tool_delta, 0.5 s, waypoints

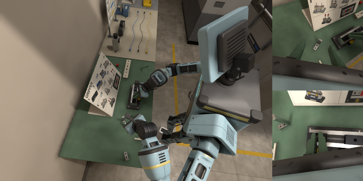R 43 872 487, -55 83 -8, -15 0 99, 6. L -8 748 259, -46 74 49, 73 0 69, 62. Base. Camera 984, 5 85 53, 100 -6 0

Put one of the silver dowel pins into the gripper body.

R492500512500500500494 L500500500 B500500500
